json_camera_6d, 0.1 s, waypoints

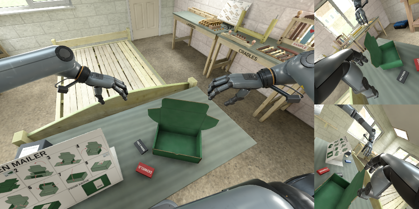R 240 -21 496, -41 56 72, -90 -38 -21, 60, tips 16 8 123, 27 85 125, 6 85 124, -16 85 121. L -190 -25 566, 14 64 75, -97 25 -3, 85, tips 17 4 124, 28 -97 125, 6 -98 125, -17 -98 121. Base. Head -15 48. Camera 1506, 0 -67 -74
{"right": {"position": [0.240, -0.021, 0.496], "rotation": [-0.160, 0.734, -0.660, -0.899, -0.385, -0.210], "gripper": 0.060, "thumb": [0.016, 0.008, 0.123], "index": [0.027, 0.085, 0.125], "middle": [0.006, 0.085, 0.124], "ring": [-0.016, 0.085, 0.121]}, "left": {"position": [-0.190, -0.025, 0.566], "rotation": [0.208, 0.723, -0.659, -0.968, 0.249, -0.032], "gripper": 0.085, "thumb": [0.017, 0.004, 0.124], "index": [0.028, -0.097, 0.125], "middle": [0.006, -0.098, 0.125], "ring": [-0.017, -0.098, 0.121]}, "base": [0.000, 0.000, 0.000], "head": [-0.260, 0.840]}

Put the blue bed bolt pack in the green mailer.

{"right": {"position": [0.240, -0.021, 0.496], "rotation": [-0.160, 0.733, -0.661, -0.899, -0.384, -0.209], "gripper": 0.060, "thumb": [0.016, 0.008, 0.123], "index": [0.027, 0.085, 0.125], "middle": [0.006, 0.084, 0.124], "ring": [-0.016, 0.085, 0.121]}, "left": {"position": [-0.228, -0.019, 0.583], "rotation": [0.284, 0.688, -0.668, -0.951, 0.292, -0.104], "gripper": 0.075, "thumb": [0.017, -0.001, 0.124], "index": [0.028, -0.092, 0.125], "middle": [0.006, -0.093, 0.125], "ring": [-0.017, -0.094, 0.121]}, "base": [0.000, 0.000, 0.000], "head": [-0.246, 0.845]}
